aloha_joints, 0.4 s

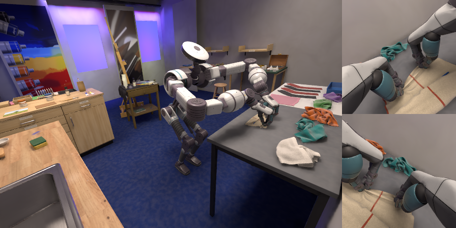R joints 119 29 -90 112 42 -73 84, 748 86 821, 8 14 -99, 99 13 10, 0, tips 21 50 153, 31 61 154, 5 61 154. L joints 141 62 -116 121 55 -48 69, 728 210 821, 4 -13 -99, -99 15 -6, 0, tips 21 -45 153, 31 -60 154, 6 -60 152. Torso joints 284. Base. Camera 1107 -1068 1407, -72 57 -41, 65 76 -8
[2.462, 1.075, -2.028, 2.107, 0.952, -0.833, 1.196, 0.00, 0.021, -0.045, 0.153, 0.031, -0.060, 0.154, 0.006, -0.060, 0.152, 2.075, 0.513, -1.572, 1.955, 0.737, -1.280, 1.463, 0.00, 0.021, 0.050, 0.153, 0.031, 0.061, 0.154, 0.005, 0.061, 0.154, 0.284, 0.000, 0.000, 0.000]

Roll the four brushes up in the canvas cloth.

[2.466, 1.077, -2.023, 2.108, 0.957, -0.838, 1.191, 0.00, 0.024, -0.064, 0.147, 0.029, -0.050, 0.150, 0.006, -0.060, 0.152, 2.079, 0.515, -1.566, 1.960, 0.743, -1.287, 1.460, 0.00, 0.023, 0.069, 0.147, 0.029, 0.050, 0.150, 0.006, 0.056, 0.151, 0.284, 0.000, 0.000, 0.000]
